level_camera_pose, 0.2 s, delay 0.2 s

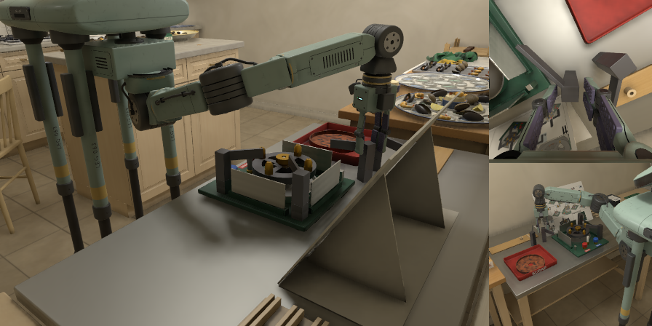R 299 348 892, 0 100 0, 92 0 40, 44. Base. Camera 445, -1 40 92, 100 2 0
R575587473500600500592500540044 B500500500

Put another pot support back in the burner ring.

R575589473500600500592500539015
